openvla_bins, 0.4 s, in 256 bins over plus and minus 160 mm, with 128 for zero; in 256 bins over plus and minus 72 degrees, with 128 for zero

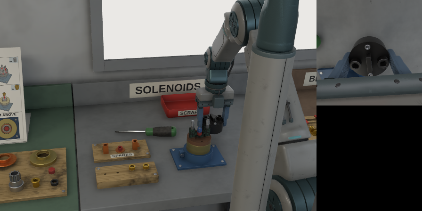R 174 56 1345, -2 89 46, 98 -7 19, 71. Base. Camera 730, 3 -88 -47

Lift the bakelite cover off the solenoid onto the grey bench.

129 146 142 128 128 128 142 128 128 128
